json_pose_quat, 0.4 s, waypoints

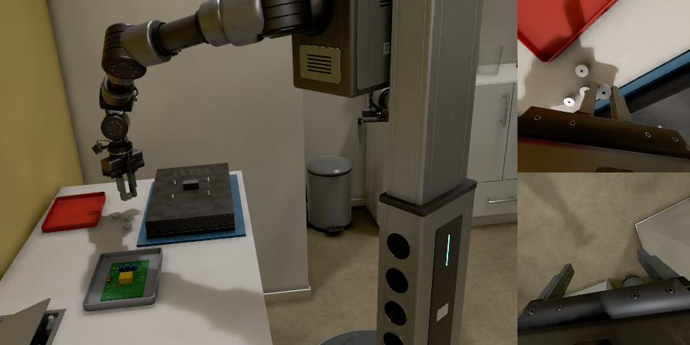R 425 -503 24, 0 0 -100, 74 68 0, 110. L 584 415 60, -1 -1 -100, 17 -99 1, 23. Base. Camera -717 955 645, 73 -57 -37, -63 -77 -6
{"right": {"position": [0.425, -0.503, 0.024], "rotation": [0.000, -0.402, -0.915, 0.000], "gripper": 0.110}, "left": {"position": [0.584, 0.415, 0.060], "rotation": [0.004, 0.996, 0.086, -0.003], "gripper": 0.023}, "base": [0.000, 0.000, 0.000]}

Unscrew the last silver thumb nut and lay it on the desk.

{"left": {"position": [0.583, 0.415, 0.015], "rotation": [0.001, 0.989, -0.147, 0.001], "gripper": 0.020}}
